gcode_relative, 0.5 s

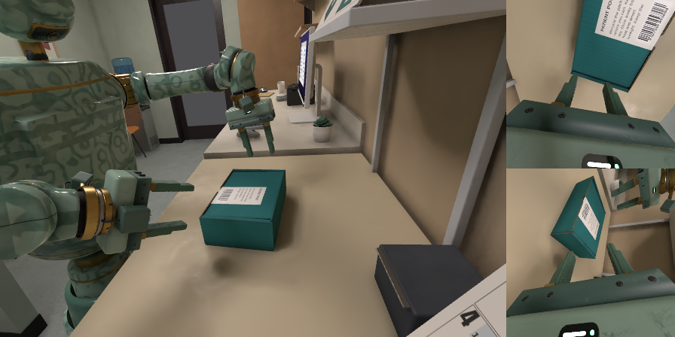R 443 -169 135, 51 75 -42, 24 35 91, 60. L 545 91 139, 18 0 -98, -98 2 -18, 48. Base. Camera 650 -502 364, -19 89 -42, 98 17 -9

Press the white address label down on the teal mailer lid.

T1 G91 G1 X-2.1 Y-4.1 Z1.4 A0.1 B-0.6 C-0.6 S59.7
T2 G91 G1 X-20.3 Y86.6 Z21.0 A-0.3 B-4.4 C-1.4 S60.0
